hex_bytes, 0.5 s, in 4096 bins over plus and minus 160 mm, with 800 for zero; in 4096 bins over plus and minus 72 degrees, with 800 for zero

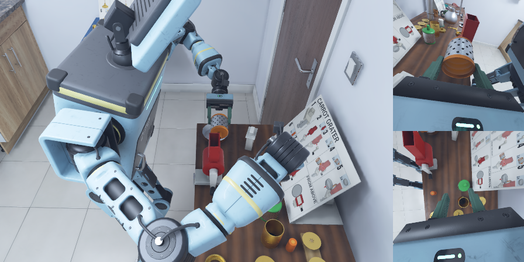R 212 652 501, 10 88 46, 98 -17 13, 45. L 95 810 874, -5 32 -95, -100 1 5, 69. Base. Camera 1798, 0 70 71, 100 0 0

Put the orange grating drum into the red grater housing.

6447FC7D28C55E07F996963E917A7A81A7DC7F875A800800800
